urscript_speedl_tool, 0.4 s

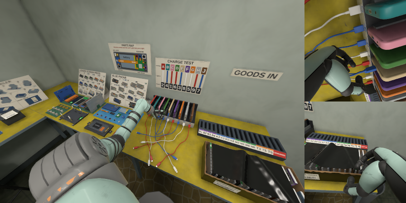R 454 447 -21, -40 82 41, 71 0 70, 14, tips 14 21 91, 14 58 92, 6 37 62. L 73 556 549, 98 15 13, 14 -98 13, 14, tips 13 -21 91, 14 -58 92, 6 -37 56. Base. Head 43 35. Camera 1462, -2 61 79, 100 4 0

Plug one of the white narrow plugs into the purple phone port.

speedl(in_tool([0.000, 0.001, 0.001, 0.00, 0.00, 0.00]), a=5) # right
rq_move(212) # right
set_thumb([0.000, 0.000, 0.000]) # right
set_index([0.000, 0.000, 0.000]) # right
set_middle([0.000, 0.000, 0.000]) # right
speedl(in_tool([-0.034, 0.048, -0.029, 0.36, -0.48, 0.41]), a=5) # left
rq_move(209) # left
set_thumb([0.002, -0.002, 0.000]) # left
set_index([0.001, 0.003, -0.002]) # left
set_middle([0.000, 0.001, 0.009]) # left
set_base([0.000, 0.000, 0.000])
set_head([0.00, 0.00])
